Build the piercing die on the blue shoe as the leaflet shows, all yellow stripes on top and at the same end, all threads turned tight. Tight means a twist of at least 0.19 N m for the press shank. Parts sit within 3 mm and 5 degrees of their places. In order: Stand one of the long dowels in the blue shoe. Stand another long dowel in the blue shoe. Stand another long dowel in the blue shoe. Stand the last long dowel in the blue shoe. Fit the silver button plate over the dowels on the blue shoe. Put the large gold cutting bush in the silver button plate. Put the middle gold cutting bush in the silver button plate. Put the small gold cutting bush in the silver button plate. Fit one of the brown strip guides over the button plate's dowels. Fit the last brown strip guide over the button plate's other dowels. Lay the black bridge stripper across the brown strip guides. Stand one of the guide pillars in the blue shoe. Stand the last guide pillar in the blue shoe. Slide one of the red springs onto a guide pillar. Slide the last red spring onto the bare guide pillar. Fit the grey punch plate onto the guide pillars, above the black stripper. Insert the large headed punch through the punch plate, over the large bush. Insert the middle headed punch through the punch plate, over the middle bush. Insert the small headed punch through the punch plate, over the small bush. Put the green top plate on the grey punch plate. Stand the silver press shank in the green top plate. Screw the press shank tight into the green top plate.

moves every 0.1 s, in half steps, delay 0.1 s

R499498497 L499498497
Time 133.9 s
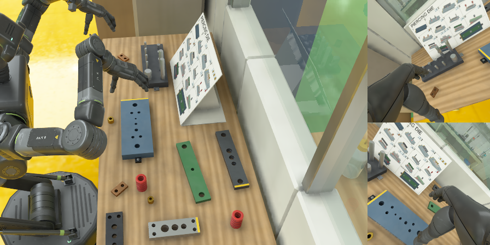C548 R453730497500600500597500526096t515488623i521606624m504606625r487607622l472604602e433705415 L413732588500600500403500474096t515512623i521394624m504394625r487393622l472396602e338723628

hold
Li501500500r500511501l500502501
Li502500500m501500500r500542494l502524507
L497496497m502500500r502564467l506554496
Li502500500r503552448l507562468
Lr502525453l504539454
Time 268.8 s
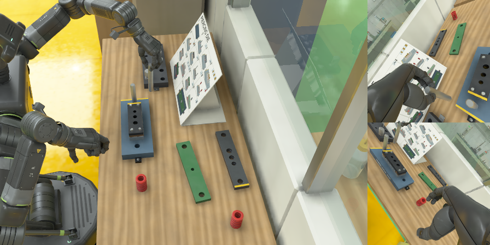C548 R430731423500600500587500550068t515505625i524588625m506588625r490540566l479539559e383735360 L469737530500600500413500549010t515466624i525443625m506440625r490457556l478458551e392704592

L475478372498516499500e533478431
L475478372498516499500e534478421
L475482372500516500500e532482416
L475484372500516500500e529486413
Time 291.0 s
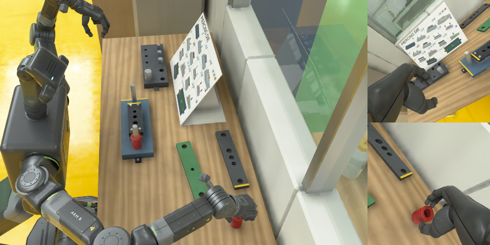C548 R547777397500600500587500550042t515518625i524574626m506575626r490540566l479539559e459728345 L415721567500600500401500487032t515477624i524430625m507430625r490460566l478461560e352737584

Rt500504500i500493500m500494500
Rt500505500i500493500m500494500
Rt500500499i500498500m500494500
Rt500504499i499496499m500498499
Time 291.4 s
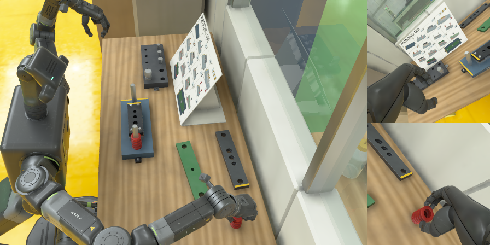C548 R547777397500600500587500550033t515520625i524568626m506569626r490540566l479539559e459728345 L415721567500600500401500487032t515477624i524430625m507430625r490460566l478461560e352737584

Rt501511498i499493498m500496498r500501498l500501499
Rt501518496i499491497m500495497r500500497l501500497
Rt501515497i499493498m500496498
Rm500495498r500500497l501500497
Ri498492498r500500497l501500497
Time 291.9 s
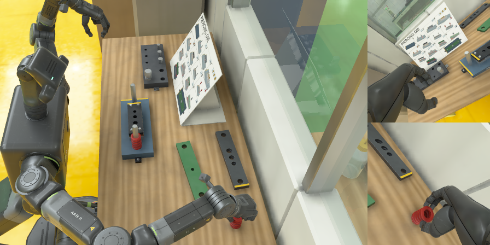C548 R547777397500600500587500550031t515521624i524567626m506568625r490540563l479539557e459728345 L415721567500600500401500487032t515477624i524430625m507430625r490460566l478461560e352737584

R495486502t501514497
R490466509t502515497m500494498r500500497l500500498e497476501
R477448530498496499500l500500498e499470504
R455446561498492499500t502516497i499491498m500493498r500501497e497470503
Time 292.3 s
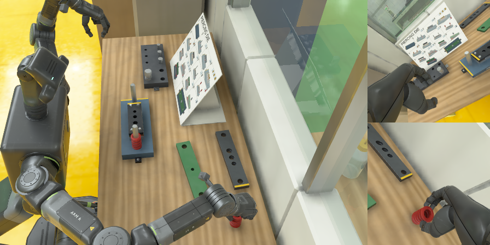C548 R546773398500600500587500550031t515521624i524568626m506568625r491540560l479539554e459725345 L415721567500600500401500487032t515477624i524430625m507430625r490460566l478461560e352736584

R438454586500490500500t502518496i499490498l500501498e497474503
R426460601500488500500t502519496e501474509
R421464608500488500500m500492497r499501499e507470517
R421466610500488500500i498489497r499501499l500501499e512472526
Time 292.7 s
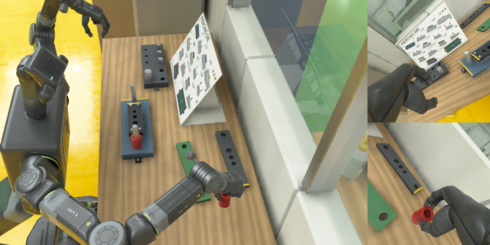C548 R533765416501600499582500557031t515522624i524568626m506568625r491541557l479540552e459719347 L415721567500600500401500487032t515477624i524430625m507430625r490460566l478461560e352736584

R418468611501488503500e514470533
R419466609501488503500e518466540
R421466608500486500500r500501499l500501500e521464550
R418468611500486500500e524466559
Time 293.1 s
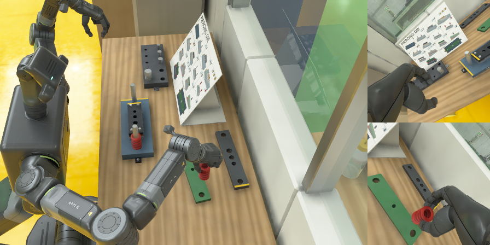C548 R517758439500600500578500563031t515522624i524568626m506568625r490542557l478541551e462713355 L415721567500600500401500487032t515477624i524430625m507430625r490460566l478461560e352736584

R418468611500488500500e522462565
R420468607502488501500e519460572
R419464609502486501500e517460578
R420468607499486502500e515464584
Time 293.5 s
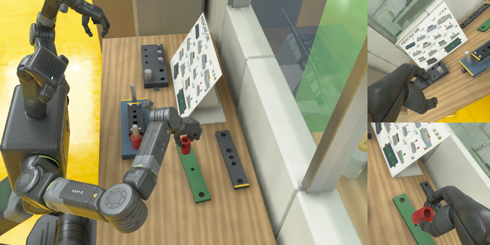C548 R503753459501600499572500569031t515522624i524568626m506568625r490542556l478542551e466707365 L415721567500600500401500487032t515477624i524430625m507430625r490460566l478461560e352737584

R421468608500488500500e510462593
R421468610502488501500e505464595
R419466609502488501500e498466601
R420466607500488500500e492468601
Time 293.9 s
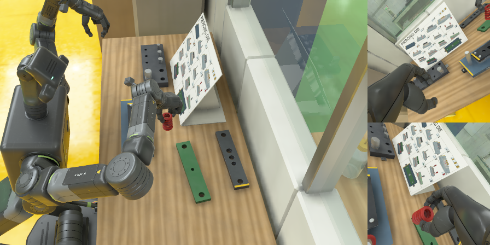C548 R484746485500600499565500576031t515522624i524568626m506568625r490542556l478542551e468697389 L415721567500600500401500487032t515477624i524430625m507430625r490460566l478461560e352736584

R420468607500488500500e485472607
R421468608502488501500e478476609
R421470608502488501500e472482609
R422470606500488500500e464486608
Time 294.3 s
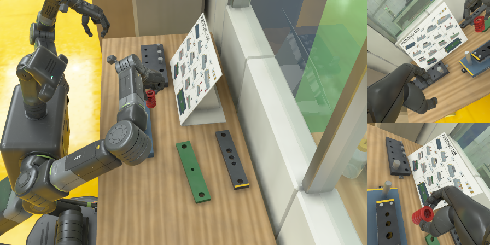C548 R468740507500600499558501581031t515522624i524568626m506568625r490542556l478542551e464692411 L415721567500600500401500487032t515477624i524430625m507430625r490460566l478461560e352736584

R427476597501488498500e462492601
R440488580502490501500e466500584
R457502555502494501500
R477516530502496501500
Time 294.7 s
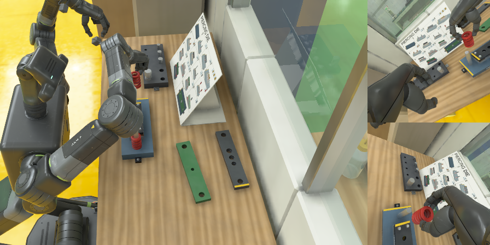C548 R454737527500600499552501586031t515522624i524568626m506568625r490542556l478542551e457692428 L415721567500600500401500487032t515477624i524430625m507430625r490460566l478461560e353736584

R490518511
R497510501
hold
R501498498
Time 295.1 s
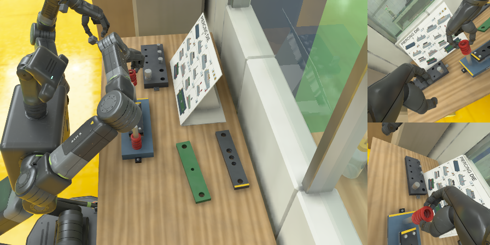C548 R452740529500600499551501586031t515522624i524568626m506568625r490542556l478542551e457693430 L415721567500600500401500487032t515477624i524430625m507430625r490460566l478461560e353736584

hold
hold
hold
R501498496
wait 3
R503496497503500503500
R504498495504500506500
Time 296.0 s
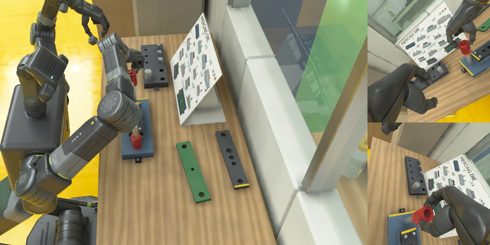C548 R452740529499600500550500586031t515522624i524568626m506568625r490542556l478542551e457693430 L415721567500600500401500487032t515477624i524430625m507430625r490460566l478461560e353736584

R504508495
R501522496t501518496i499489497m500493498r500501500
R501538498
R499550497
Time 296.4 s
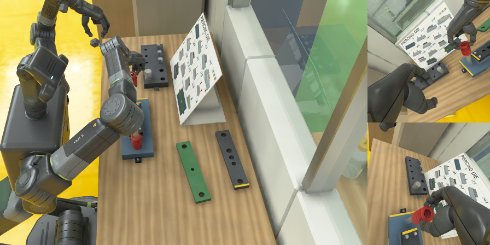C548 R452744529497600501551500586031t515522624i524567626m506568625r490543556l478542551e459695429 L415721567500600500401500487032t515477624i524430625m507430625r490460566l478461560e353736584

R499558497e508518507
R501564496
R501566496e518540509
R501564498e522552510
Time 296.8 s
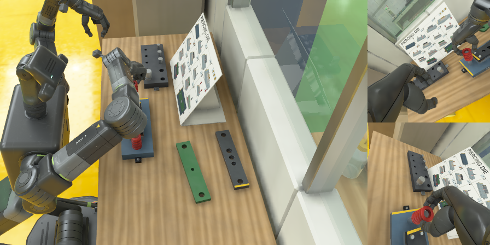C548 R452757529497600501550500586031t515522624i525567626m506568625r490543556l478542551e462701430 L415721567500600500401500487032t515477624i524430625m507430625r490460566l478461560e352736584

R501556498e522556510
R501546498e518550509
R499534497e514546507
R499522497e509532505
